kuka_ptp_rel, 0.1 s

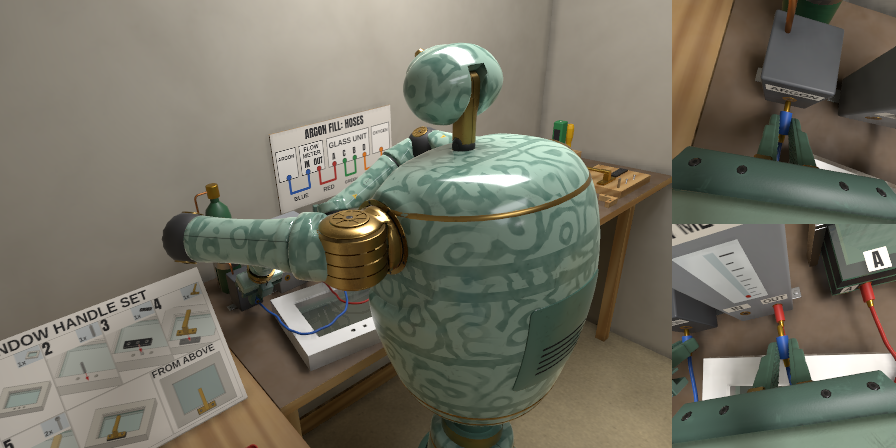R joints 96 2 -116 88 -142 77 -103, 517 31 104, 50 0 -87, 1 -100 0, 14. L joints 94 36 -124 96 -146 54 -109, 559 215 52, 51 0 -86, 1 -100 0, 14. Torso joints 402. Base. Camera -460 595 749, 76 -49 -43, -58 -81 -9

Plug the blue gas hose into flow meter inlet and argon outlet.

R: GRIP(0.0)
L: PTP_REL {A1 -0.13, A2 -0.30, A3 0.09, A4 -0.62, A5 0.39, A6 -0.24, A7 -0.26}
L: GRIP(0.3)
